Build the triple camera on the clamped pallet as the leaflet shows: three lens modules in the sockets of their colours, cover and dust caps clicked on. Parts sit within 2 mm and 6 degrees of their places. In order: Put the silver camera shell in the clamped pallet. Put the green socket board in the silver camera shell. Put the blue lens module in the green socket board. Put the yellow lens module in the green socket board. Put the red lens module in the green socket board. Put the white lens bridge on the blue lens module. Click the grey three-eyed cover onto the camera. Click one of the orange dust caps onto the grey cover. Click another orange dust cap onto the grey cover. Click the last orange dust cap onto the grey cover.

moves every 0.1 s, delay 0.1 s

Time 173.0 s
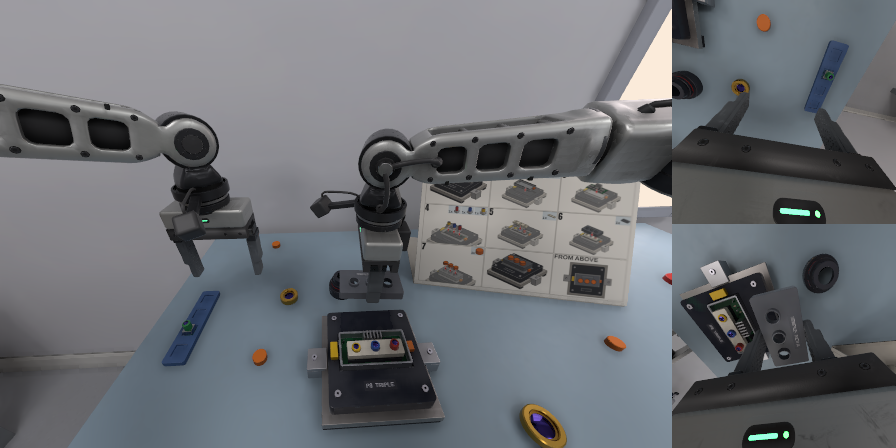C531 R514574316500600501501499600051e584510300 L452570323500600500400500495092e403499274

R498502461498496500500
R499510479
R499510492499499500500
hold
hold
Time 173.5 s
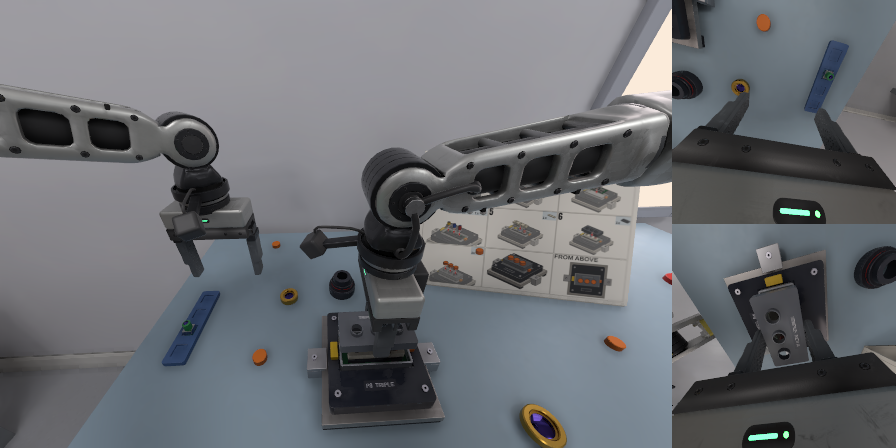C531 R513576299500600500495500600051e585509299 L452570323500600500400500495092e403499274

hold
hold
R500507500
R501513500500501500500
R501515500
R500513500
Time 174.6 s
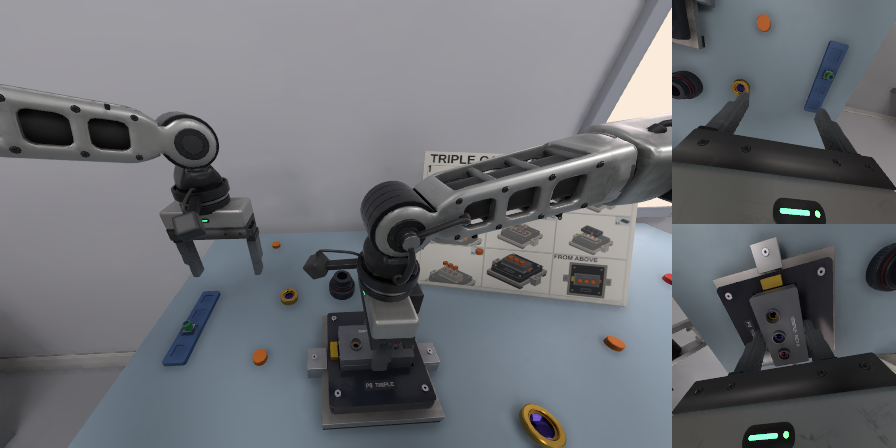C531 R514584299500600500495500600051e584513301 L452570323500600500400500495092e403499274

R501514500
hold
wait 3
R501507500
R501501500500499500513e499497499
R500500500
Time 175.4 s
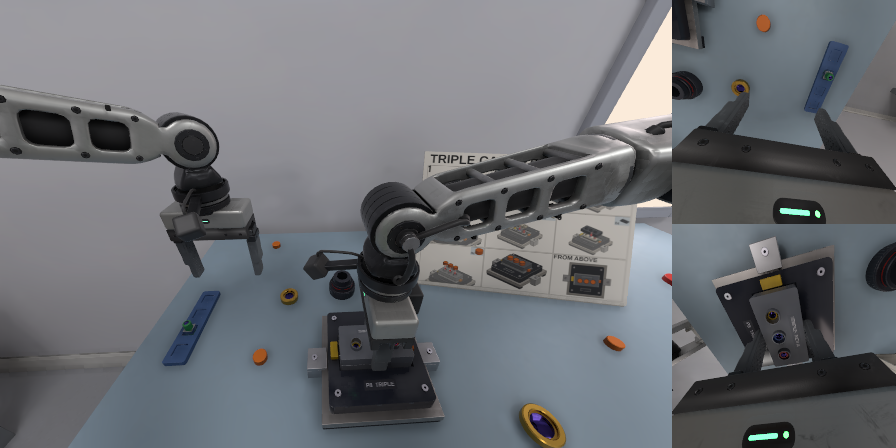C531 R514584299500600500495500600051e584513301 L452570323500600500400500495092e403499274

R500500500500500500500
hold
hold
hold
R500489500 L501503512502501500460
R503479500 L502506527504503500460
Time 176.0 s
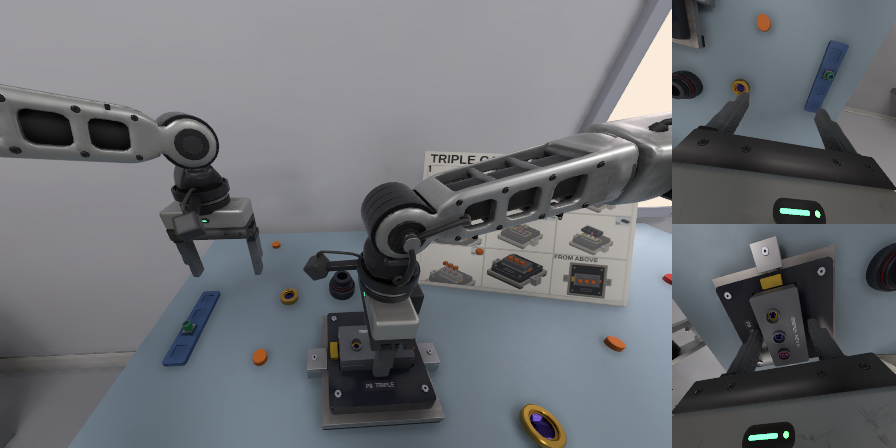C531 R514584299500600500495500600064e584512301 L452570323500600500400500495092e403499274

R517477501 L503509542505504500464
R532480502 L504510553507505500500e521514522
R544487502 L505512558508505500500e526516524
R551495502500500499478 L505512561509505500500e528520524
R554499503 L505512562509506500500e530526524
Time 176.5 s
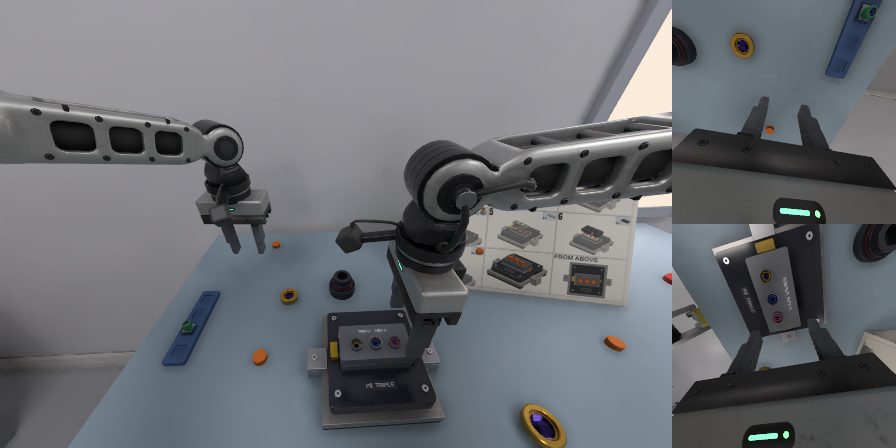C531 R526574300499600500495500600064e598511292 L454575347500600510400500502042e412506284

R555500503 L505513561509506499500e533530523
R555500503 L504518554508504499500e535532520
R555499503 L503522543507503500500
R555499503 L502522525505502500500
R554499503 L501519510503501500500
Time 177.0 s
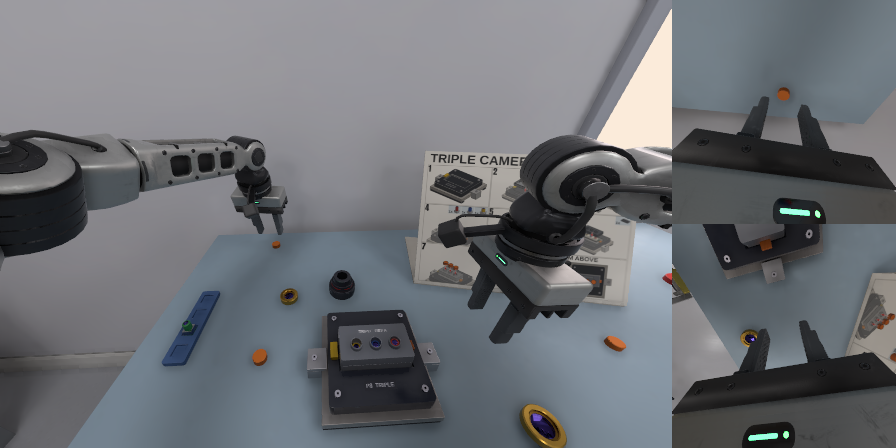C531 R556573301499600500495500600042e620524269 L456584376503597523401500511042e430522296

R550499503 L500511503
R543500503
R531500502
R520500501
R510500501
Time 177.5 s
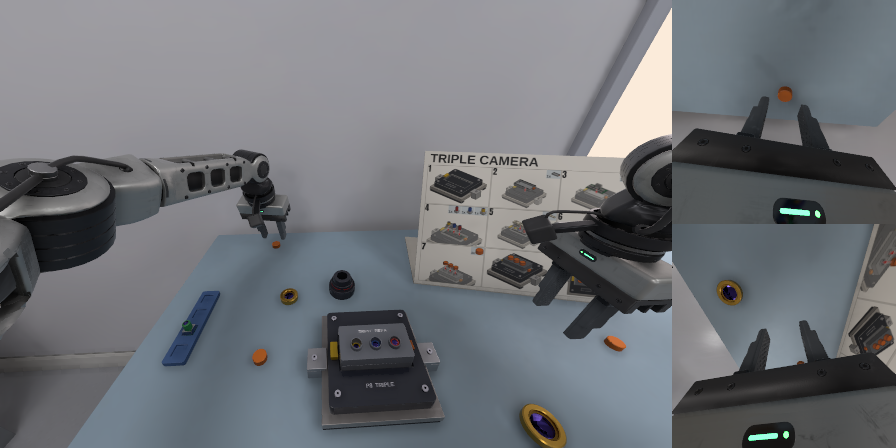C531 R580573303499600500495500600042e627535251 L457589379503597526401500512042e432526297

hold
hold
hold
hold
L500508501
L500515501
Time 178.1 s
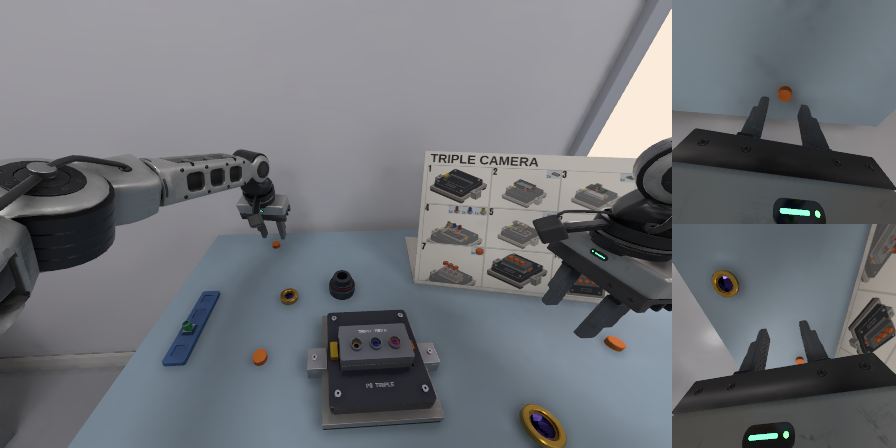C531 R582573303500600500495500600042e628536249 L457589379503597526401500512042e432526297

L501518500
L500515500
L500509500
hold
hold
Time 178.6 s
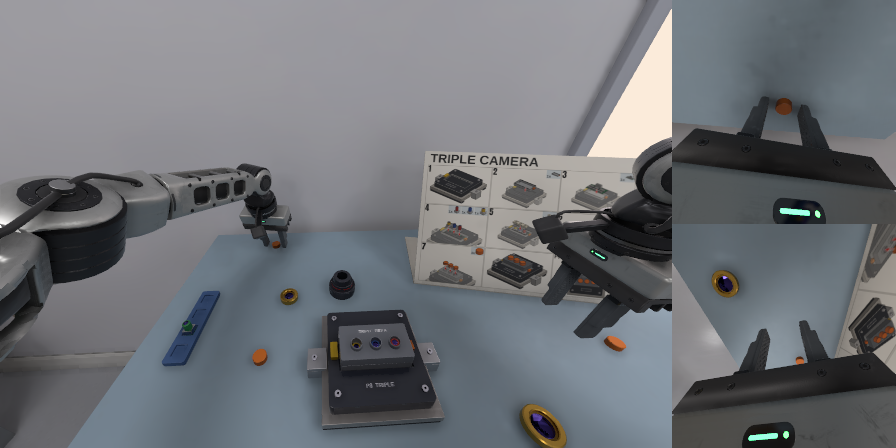C531 R582573303500600500495500600042e628536249 L457596379503597526401500512042e432531297

hold
hold
L500500500500500500460
L500500500500500500460
L500500500500500500470
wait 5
L500488499
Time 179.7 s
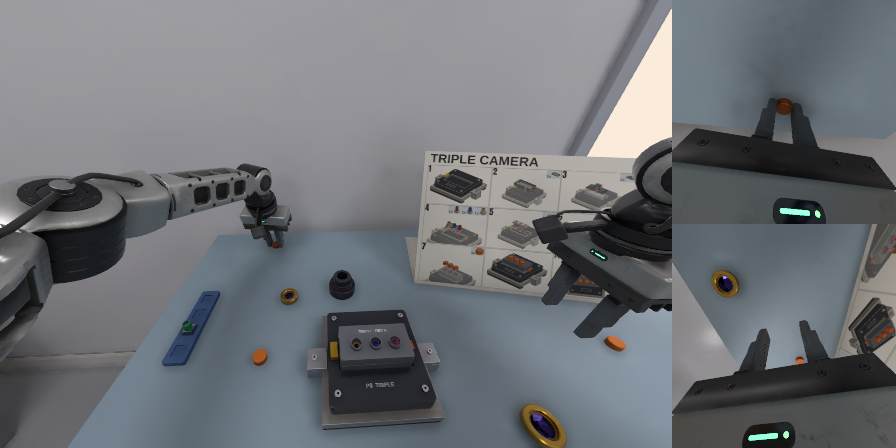C531 R582573303500600500495500600042e628536249 L457596379503597526401500512021e432531297

L502475497
L507464489e491471494
L514462478500499500500e486463490
L520470465500498500500e482462487
L527483455499497500500e484466485
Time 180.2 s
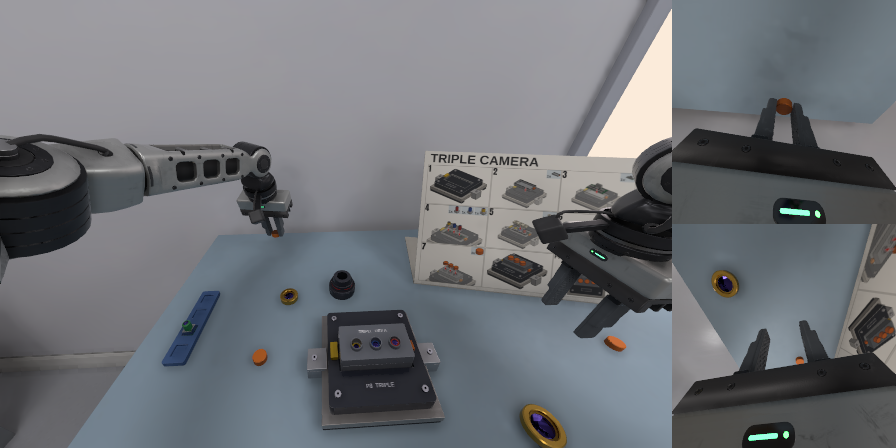C531 R582573303500600500495500600042e628536249 L460582374503596526401500511021e428519295

L530491451499497500500e490470486
L531494449499497500500e496473487
L531495449499497499500e500476488
L531495449499497499500e505477489
L531495450499497500500e510478489
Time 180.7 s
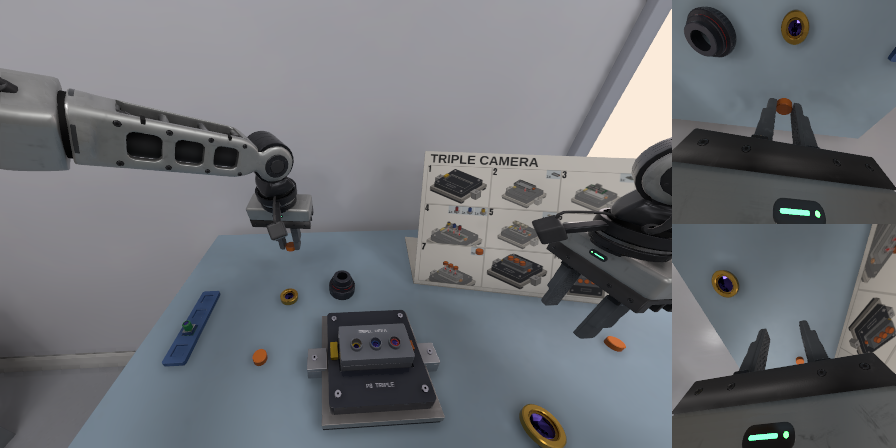C531 R582573303500600500495500600042e628536249 L476576348501596526400500506021e424503287

L532494450499497500500e514479490
L532494449499497500500e517480490
L531495449500497500500e520480490
L531495450500497500500e523481490
L531494451499497499500e525483489
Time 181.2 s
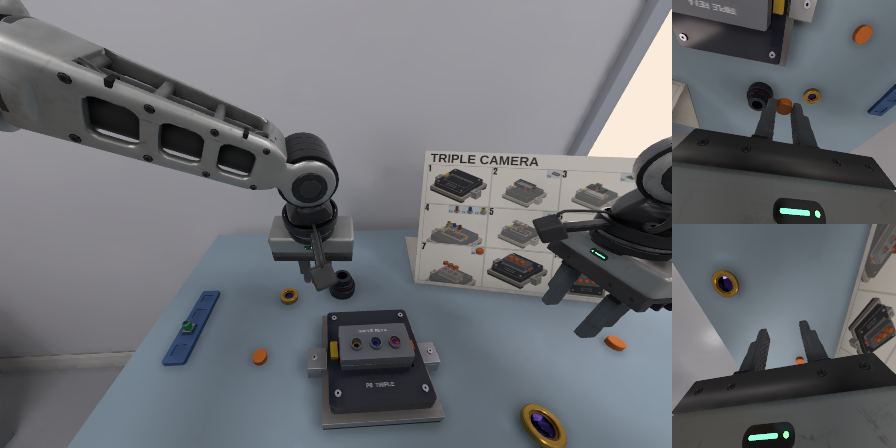C531 R582572303500600500495500600042e628536250 L493573320499596526400500500021e432490281

L528495454499497499500
L524498460499498500500
L516505474499499500500
L508511489500499500500
L502509497
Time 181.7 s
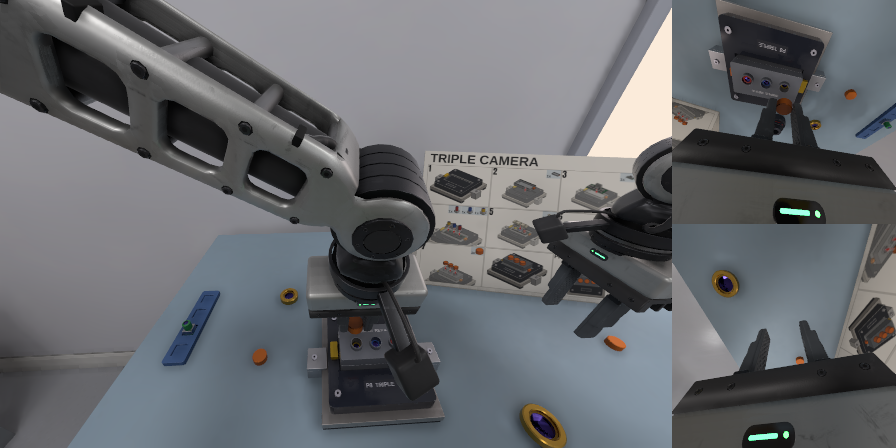C531 R582573303500600500495500600042e627536250 L506572298498597526400500495021e444484276

L500503499
hold
hold
hold
L500507500
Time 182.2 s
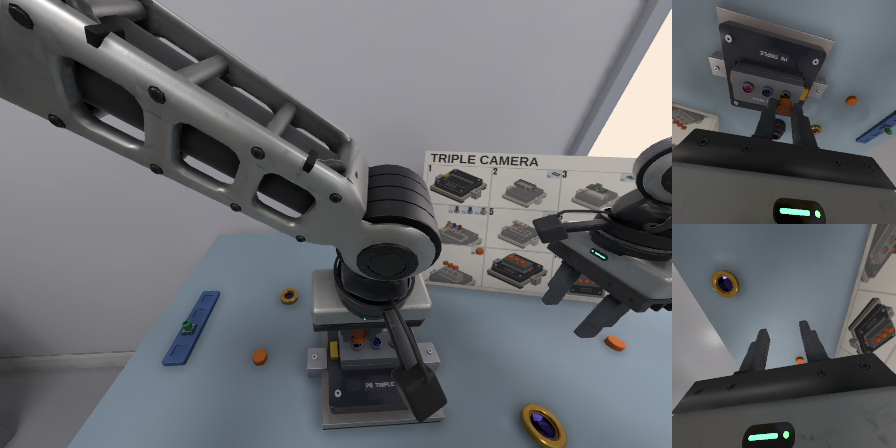C531 R582573303500600500495500600042e628536250 L507574297498597526400500495021e445484277

L499514500
L499514500
L500510500
L500509500e505501501
L500508500e505501501
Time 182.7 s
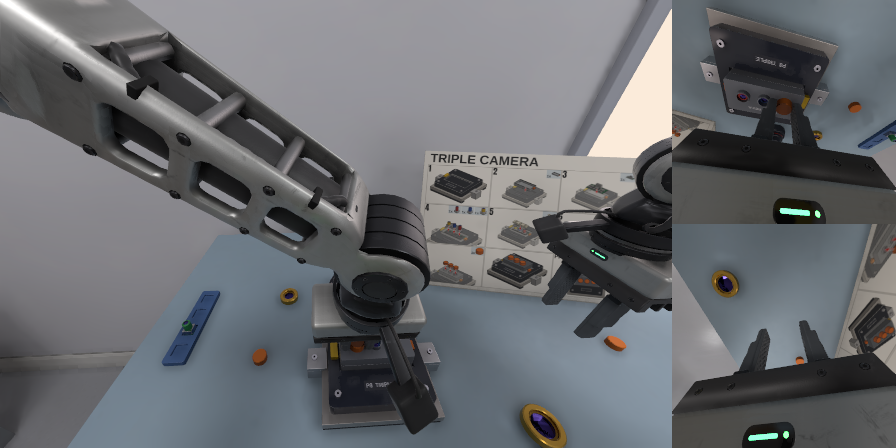C531 R582572303500600500495500600042e628536250 L506579297498597526400500494021e447486278

L500508500e504502502
Le503503502
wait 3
L500504500
L500500500499501500513
hold
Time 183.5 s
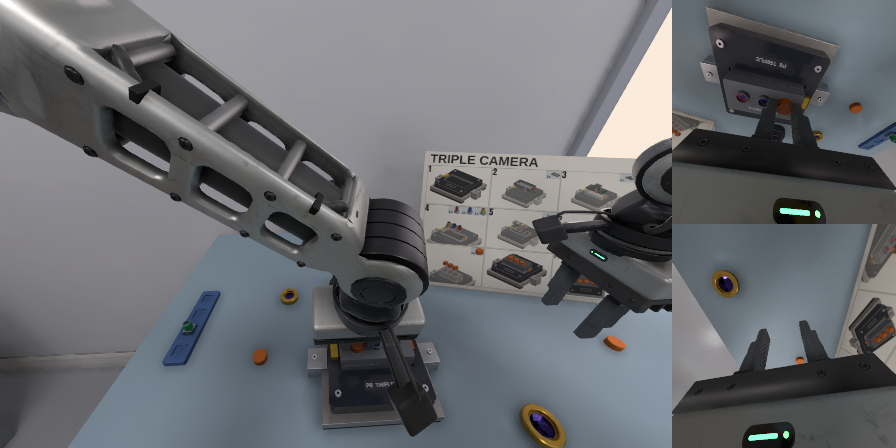C531 R582573303500600500495500600042e628536250 L506580297499596527400500494021e448485278

hold
hold
L504500500
hold
hold
L503490500
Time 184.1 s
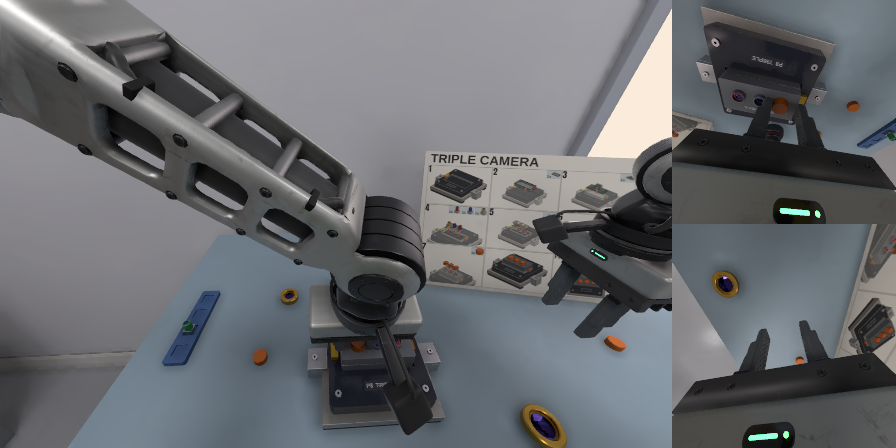C531 R583572303500600500495500600042e628536250 L505579297498597526400499495033e447485278

L500481500499502499500
L483483503496507499500
L465493505493513500508e451507502
L453504505491518501500e444515503
L449511505490520502500e444521502
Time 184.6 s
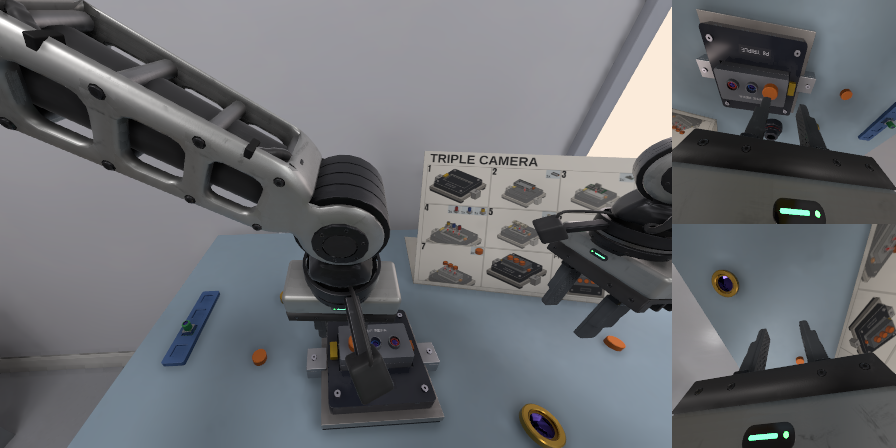C531 R582573303500600500495500600042e628536249 L498573298501598520400500506043e434486278

L448514506490520502500e447525500
L449515506490519503500e454525497
L458521504492516503500e469522498
L470526503495512503500
L484523502
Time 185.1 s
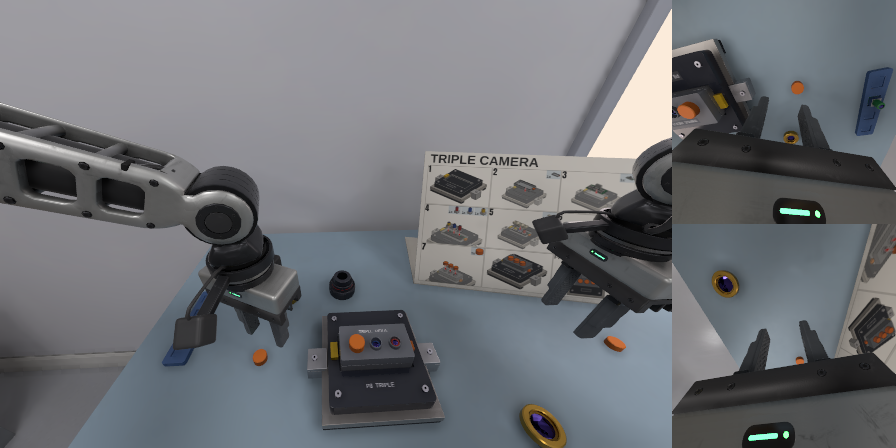C531 R583573303500600500495500600042e628536249 L472582301502600502408501540042e408499277

L495517501499502501500
L500509500
hold
hold
hold
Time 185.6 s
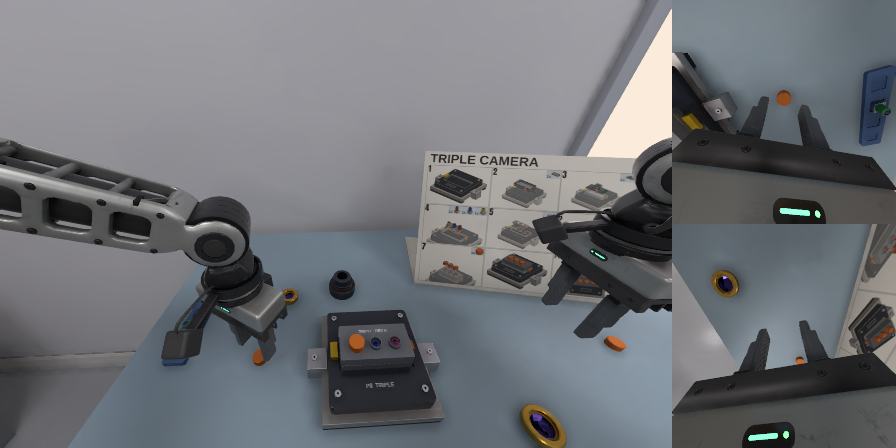C531 R582573303500600500495500600042e628536249 L468589301500600499411500545042e406503279

hold
L500508500
L500515499501500500500
L500518499
L500515500
L500509500
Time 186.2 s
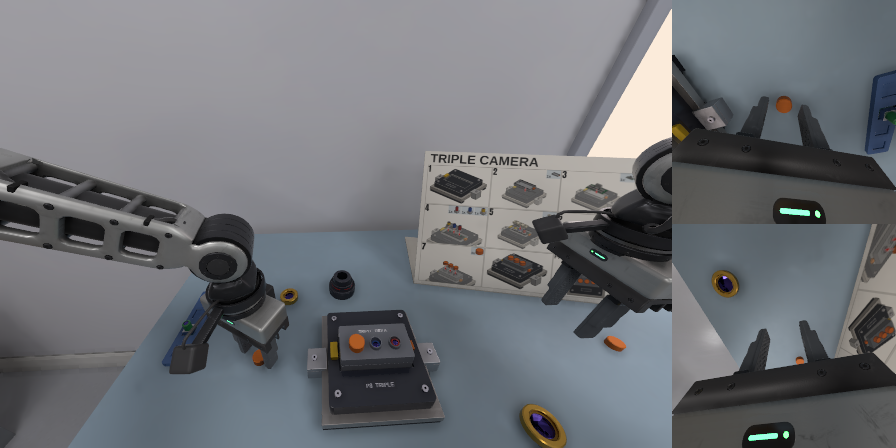C531 R582573303500600500495500600042e628536249 L468595301500600500411500545042e407505281

hold
hold
hold
L500500500500500500460
L500500500500500500460
L500500500500500500460
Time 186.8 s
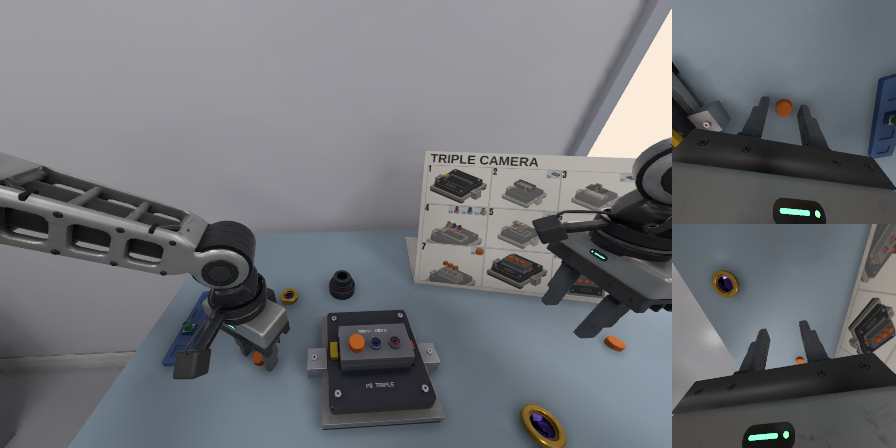C531 R582573303500600500495500600042e628536249 L468597301500600500411500545025e408507282

hold
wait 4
L501487500
L503474500500502500500
L514463499500509500500e506482493
L527459498500518500500
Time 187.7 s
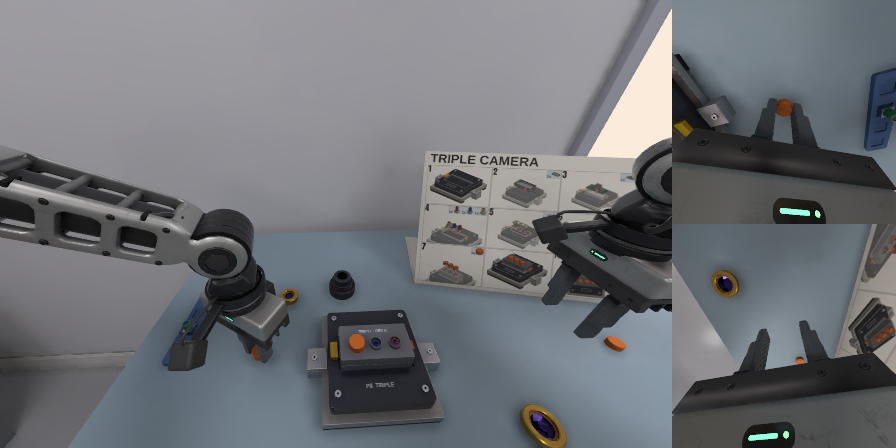C531 R582573303500600500495500600042e628536249 L468591301500600500411500546021e407504280

L542466497500528501500
L553478496500535501500
L559485495500539500500e548500519
L559487494500539499500e549502516
L555489495500537499500e546506513
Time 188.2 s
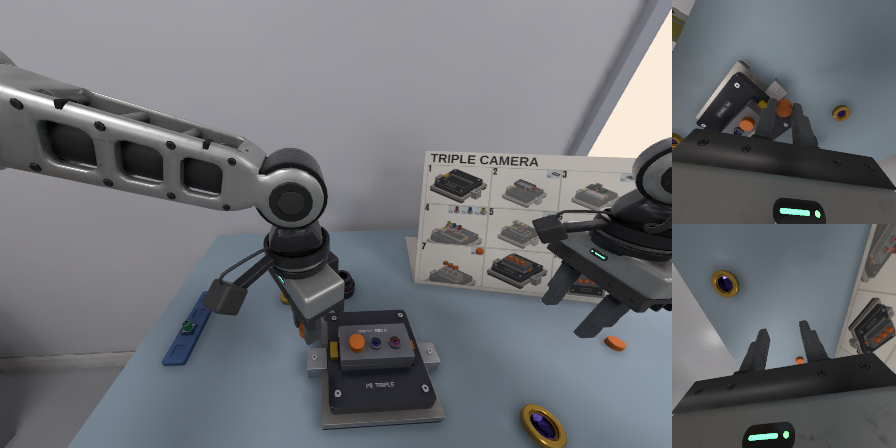C531 R582573303500600500495500600042e628536249 L492575299500600500448500586021e424499285

L549492496500532500500e542508510
L533501498500521500500e529508507
L516509499500511499500
L504509500
hold
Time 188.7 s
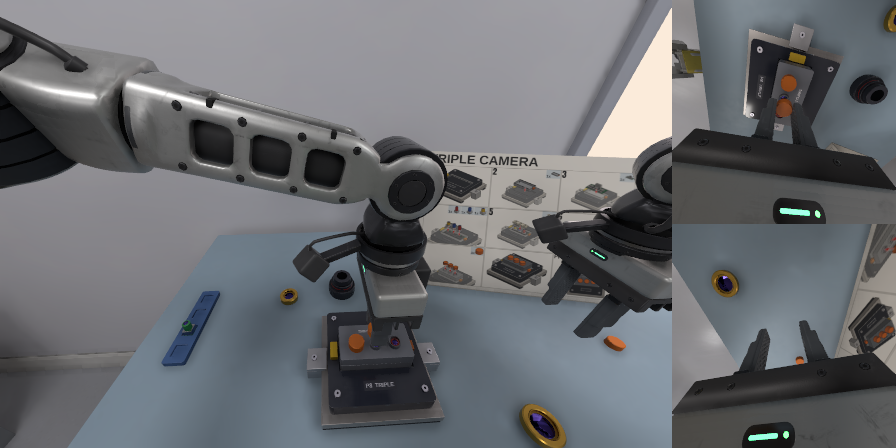C531 R582573303500600500495500600042e627536250 L513574298500600500495500600021e443503290

hold
L500500500
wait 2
L500507500
L500514500
L500515500
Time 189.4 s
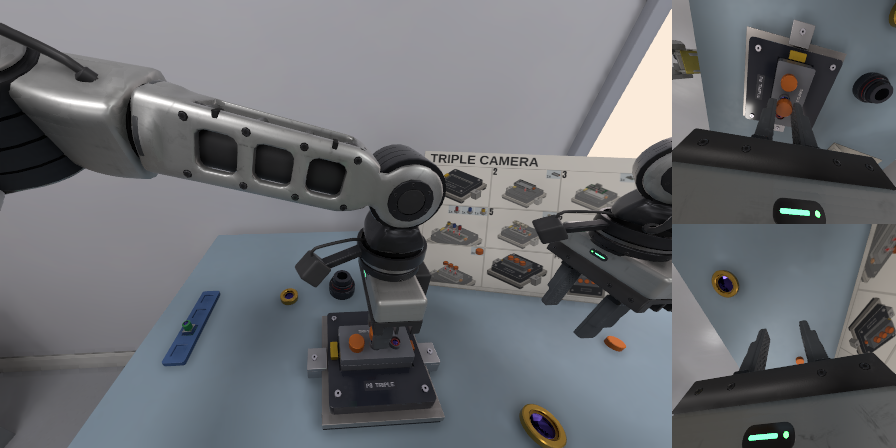C531 R582573303500600500495500600042e628536250 L513576298501600500495500600021e443504291

L500511500
L500509500
L500508500
hold
L500508500
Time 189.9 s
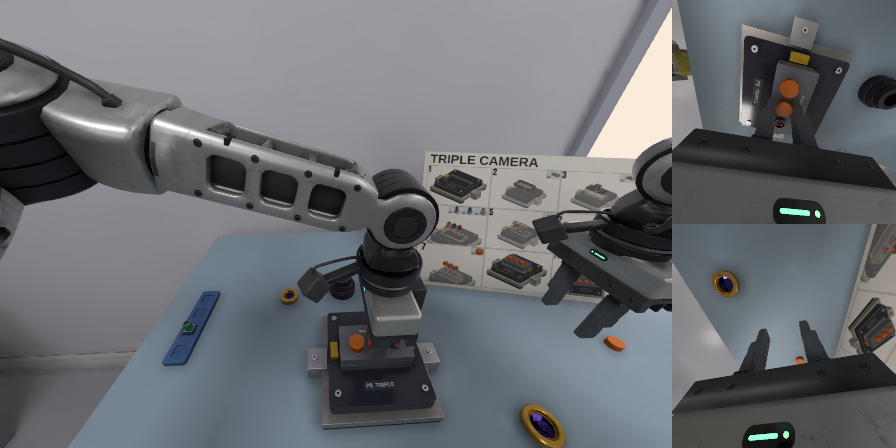C531 R582573303500600500495500600042e628536250 L514580298501600500495500600021e444506292

hold
hold
L500504500
L500501500500500500513
L500500500
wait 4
R511503501 L498488500e499492496
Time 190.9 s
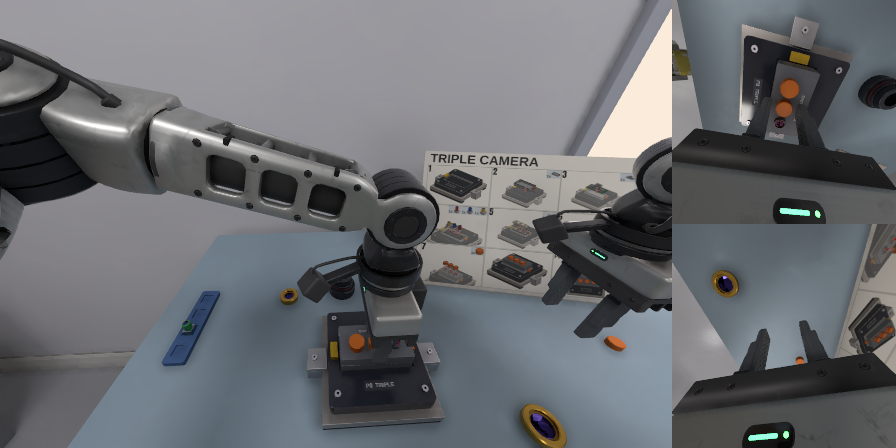C531 R582573303500600500495500600042e628536249 L513580298501600500495500600034e444506292

R525506503 L494477502e493487494
R539509504 L479477509e478490494
R548511506 L462485517e463497495
R554512506e500514483 L450492522e455501493
R555513506e500512487 L446497522500500501500e453504491
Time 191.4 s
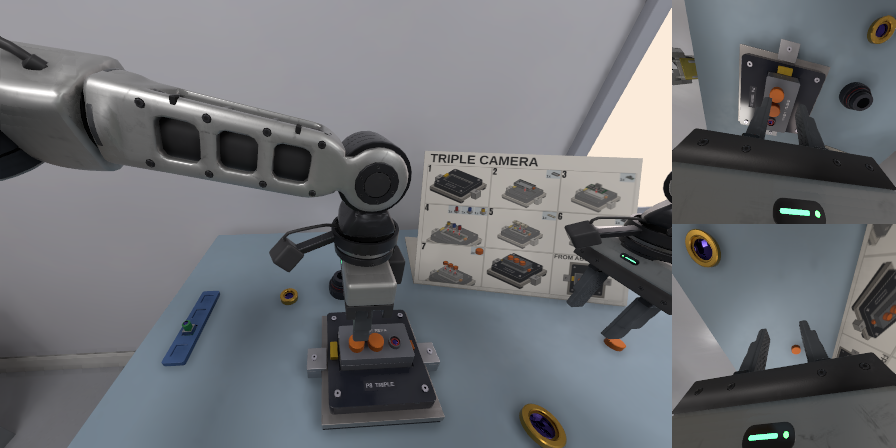C531 R598576305500600500495500600042e628541242 L504572302501600500495500600034e434502289

R548519505 L445498523e455506489
R537524504 L444499523e458508487
R522523503 L444499523e461508485
R508518502 L446499523e465509484
R501510501 L450499522e471508485
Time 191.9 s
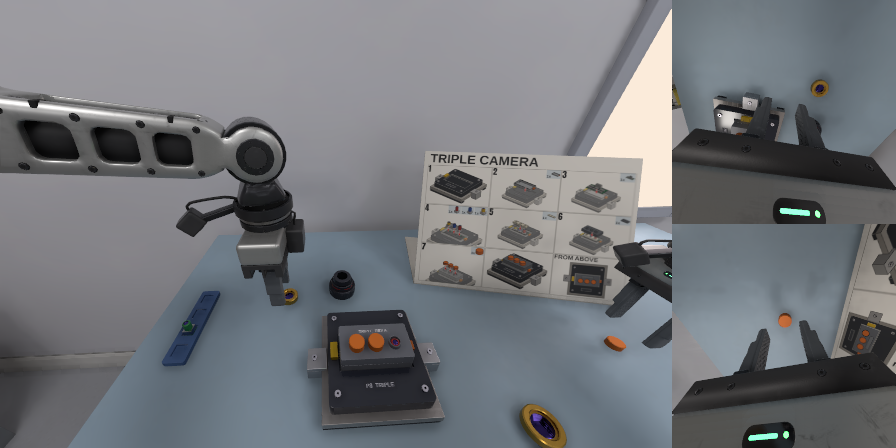C531 R620587307500600500495500600042e628545237 L474570314500600500495500600034e409506283

R500504500 L455499519e477507487
R500501500500500500500 L467499514
R500500500 L479500509
L490500504
hold
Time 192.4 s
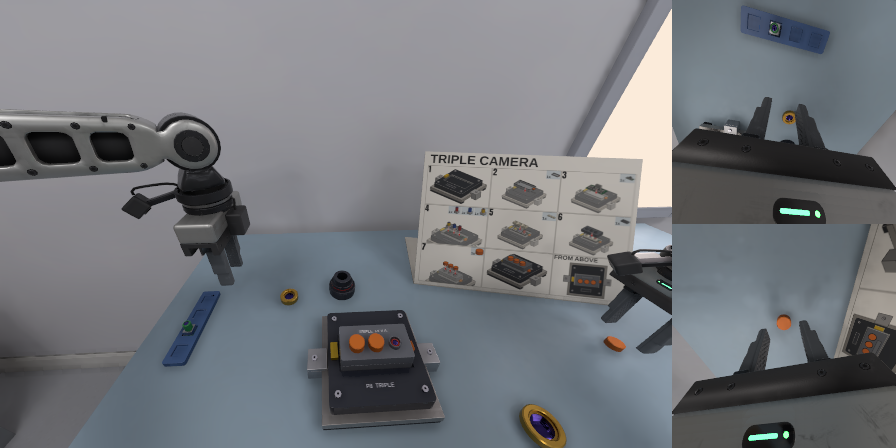C531 R621590307500600500495500600042e628545236 L453570323500600500495500600034e398510277

hold
hold
L500500500
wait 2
R500508500
R500515500
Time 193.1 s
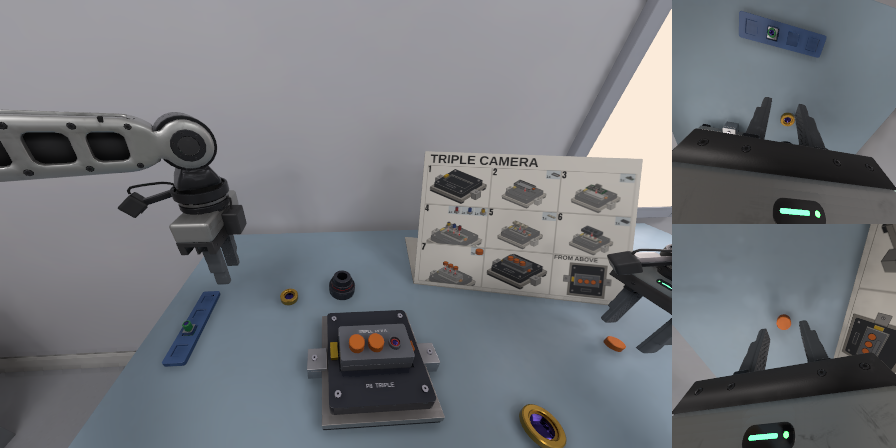C531 R621590307500600500495500600042e628545236 L452570323500600500495500600034e398510276

R500518500
R500515500
R500509500
hold
hold
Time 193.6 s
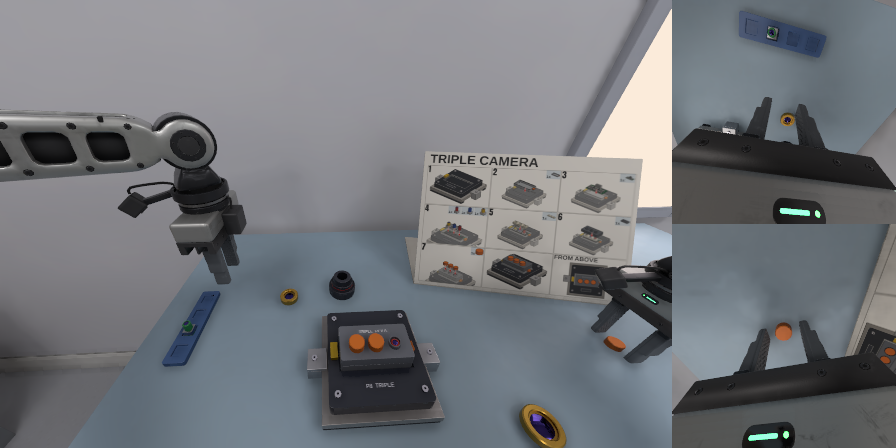C531 R621597307500600500495500600042e628545236 L452570323500600500495500600034e398510276

hold
R500500500500499500460
R500500500500499500460
R500500500500500500462
hold
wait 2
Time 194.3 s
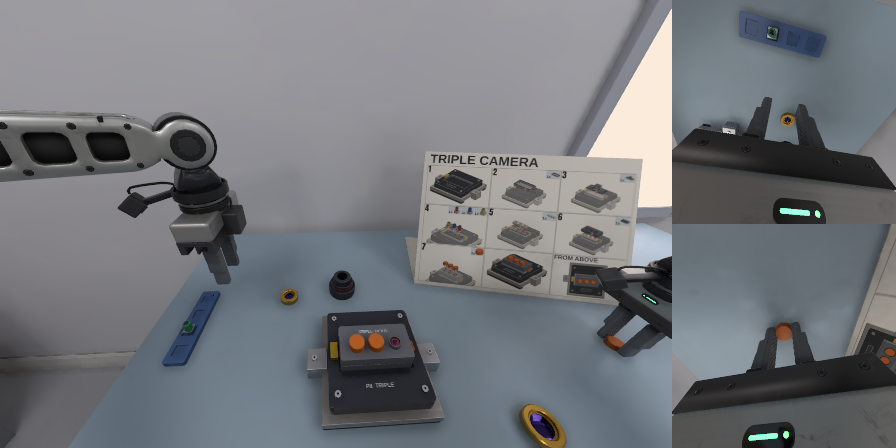C531 R621597307500600500494500600021e628545236 L452570323500600500495500600034e398510276

R499487500
R496474499
R484464498e500500506
R471462498e500499511
R456471497
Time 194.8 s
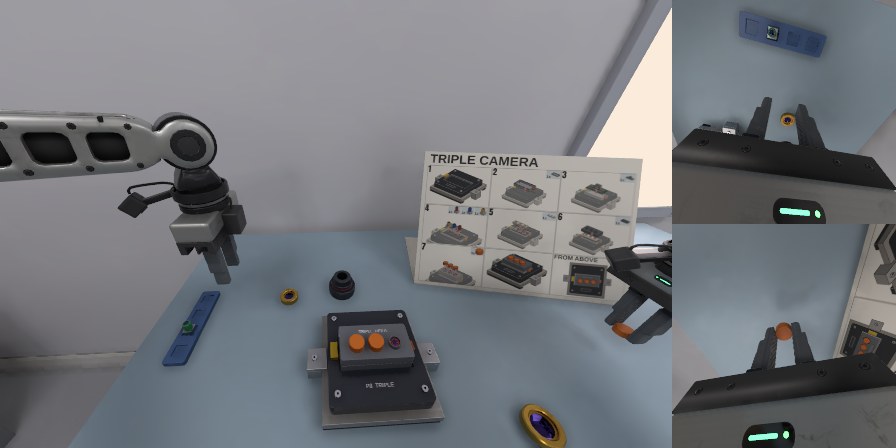C531 R616585307500600501494499600021e628545236 L452570323500600500495500600034e398510276

R445484495
R440492494
R439494495
R439495494
R439495494
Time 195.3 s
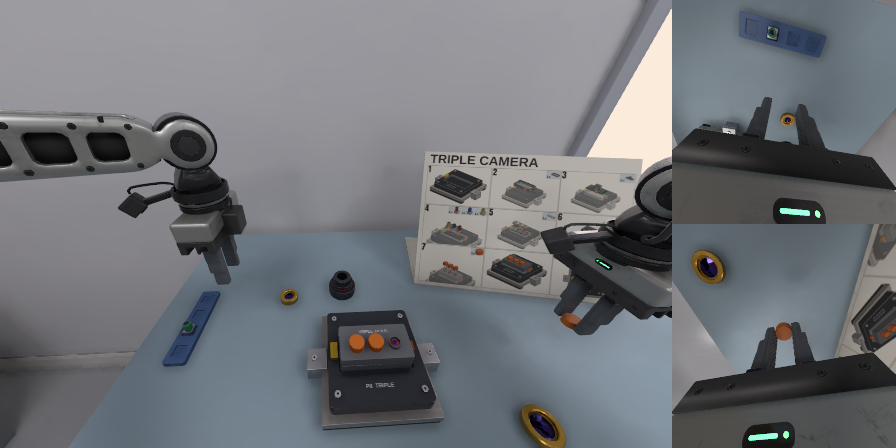C531 R586577304501600500494500600021e628539246 L452570323500600500495500600034e398510276

R438495495
R438495495e482470546
R438495494e476466547
R438494494e468465548
R438494495e460467548
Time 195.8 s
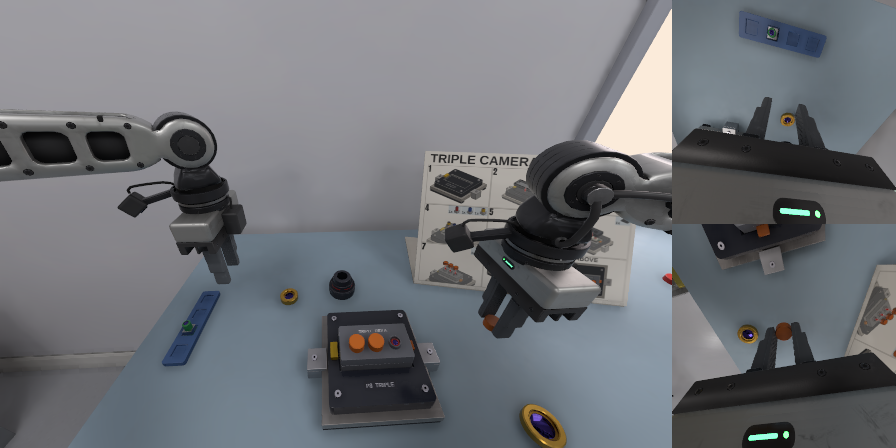C531 R553574301501600500494500600021e620523269 L452570323500600500495500600034e398510276

R438494495e455471545
R442495495e453474538
R449498495
R466505497
R483511499
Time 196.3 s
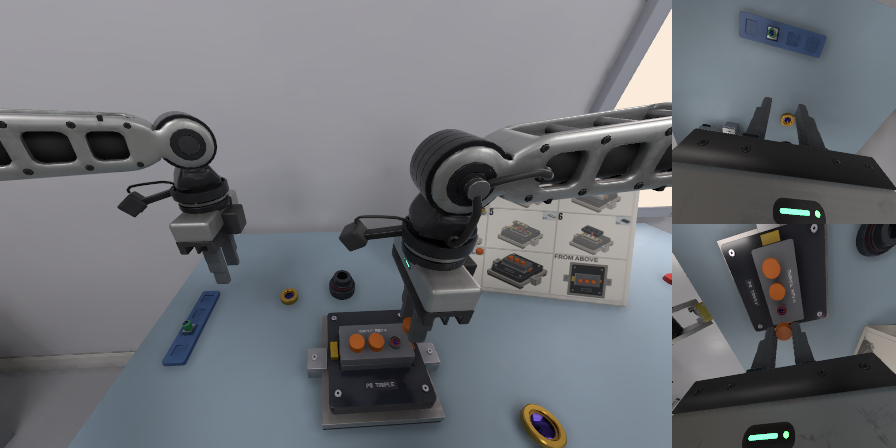C531 R523572298501600500494500600021e596508292 L453570323500600500495500600034e398510276

R494509501
R498503501500500501500
hold
hold
hold
R500507500
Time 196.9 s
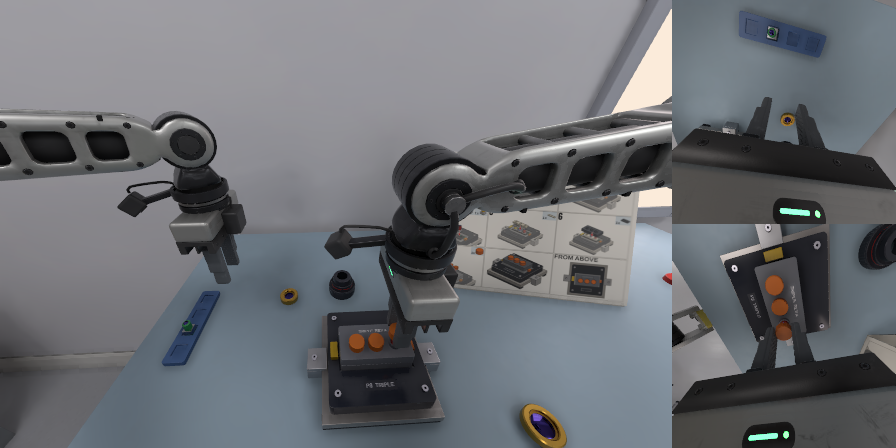C531 R521575298500600500494500600021e592508295 L452570323500600500495500600034e398510276

R500514501
R500514500
R500511500
R500509500
R500508500
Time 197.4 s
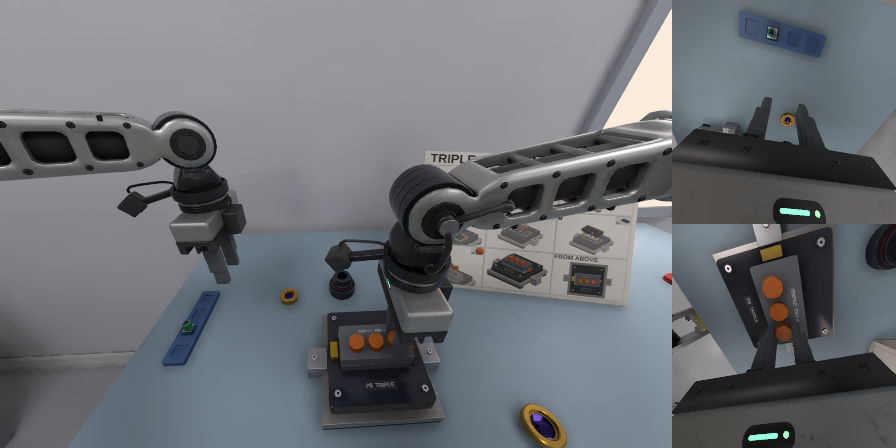C531 R521580298500600500494500600021e591511296 L452570323500600500495500600034e398510276

R500507500
hold
hold
L500500501
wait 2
R500504500
R500500500499500500512
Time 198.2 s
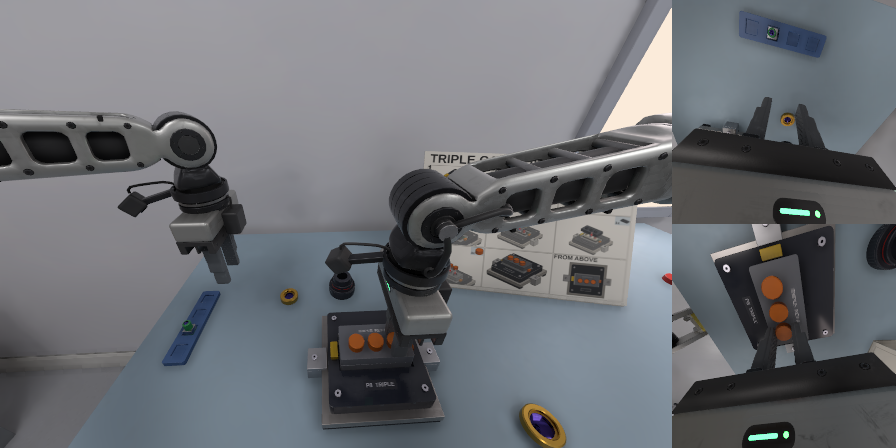C531 R521580298500600500494500600021e591511296 L452570323500600500495500600034e398510276

hold
hold
hold
hold
hold
R500488499
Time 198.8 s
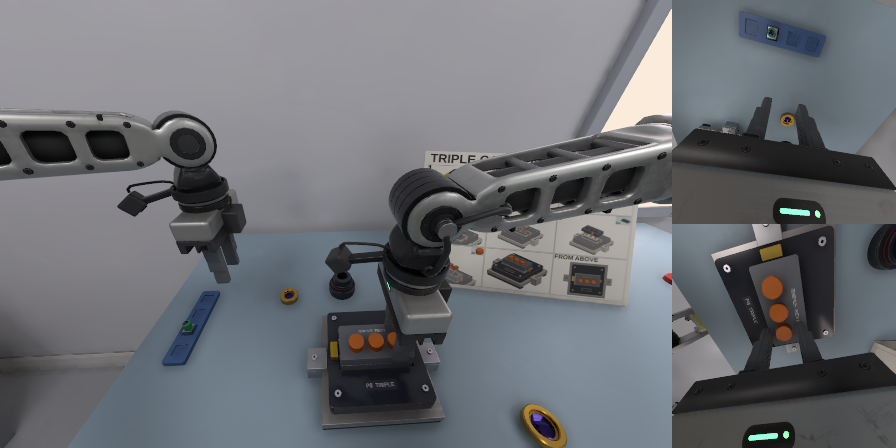C531 R521580298500600500494500600033e591511296 L452570323500600500495500600034e398510276

R502475497e504487491
R510466489e513484483
R519462480500500500536
R526461472
R529463468
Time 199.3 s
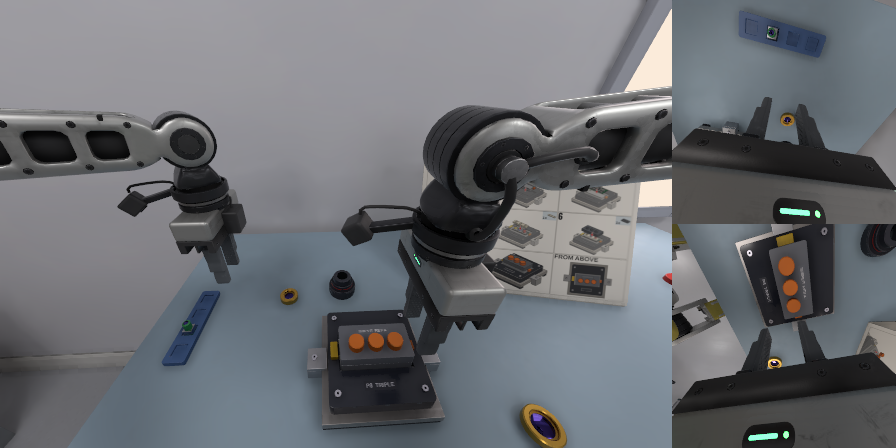C531 R526564292499600500494500600054e597505289 L452570323500600500495500600034e398510276

R528466469
R525470473
R519478480
R512486487
R506494494
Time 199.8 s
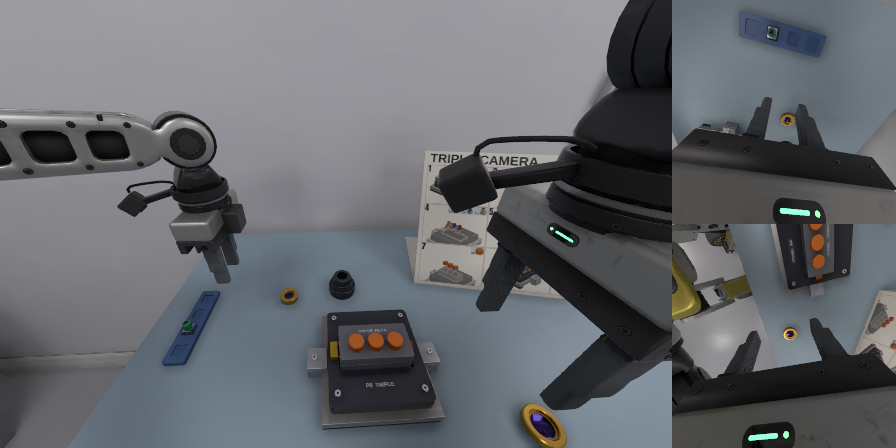C531 R539549278499600500494500600069e610505275 L452570323500600500495500600034e398510276

hold
hold
R500500500
hold
hold
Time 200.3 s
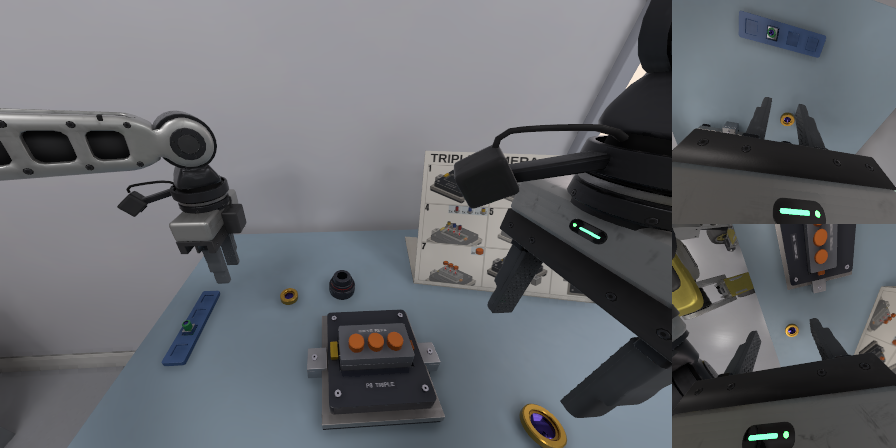C531 R540548277500600500494500600069e611505273 L452570323500600500495500600034e398510276

hold
hold
hold
hold
hold
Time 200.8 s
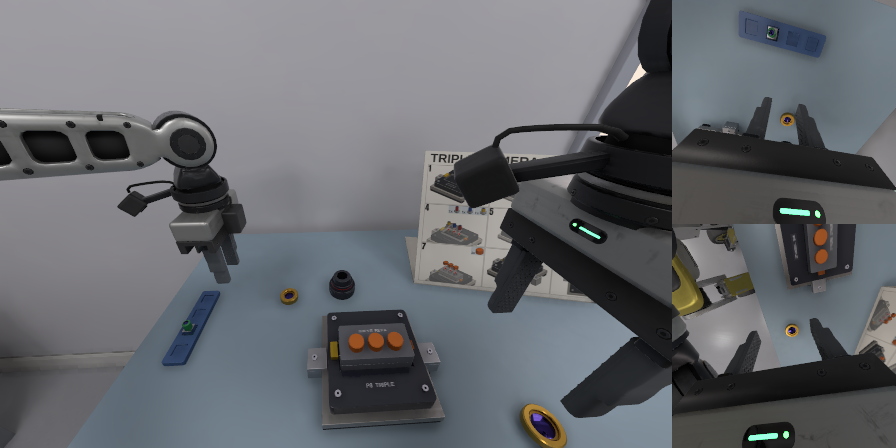C531 R540548277500600500494500600069e611505273 L452570323500600500495500600034e398510276

done
